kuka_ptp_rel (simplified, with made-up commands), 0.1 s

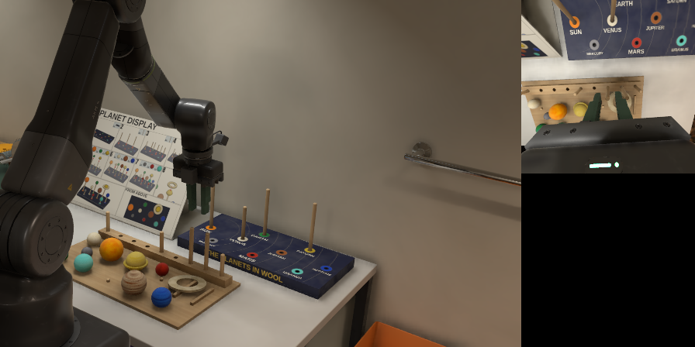R joints -13 43 86 -2 45 13, 590 48 171, 9 0 -100, 1 -100 0, 25. Torso joints 534. Base. Camera -483 -713 731, 82 46 -34, 51 -86 7

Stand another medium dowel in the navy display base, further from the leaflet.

PTP_REL {A1 -0.16, A2 0.16, A3 0.98, A4 -0.06, A5 -1.13, A6 0.23}
